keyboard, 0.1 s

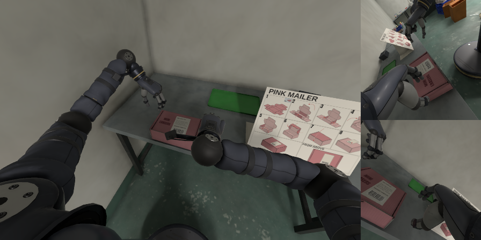R 100 415 343, 12 91 39, 28 -40 87, 59, tips 15 10 125, 24 84 125, 7 84 126, -10 40 66, -21 39 60. L -126 420 500, -2 100 -4, -94 0 33, 47, tips 15 -16 124, 24 -77 126, 6 -78 125, -10 -40 66, -21 -39 60. Base. Head 19 46. Camera 591, 0 72 70, 100 0 0

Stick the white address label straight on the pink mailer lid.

R> d10 r5 s3 L> a17 r4 z6
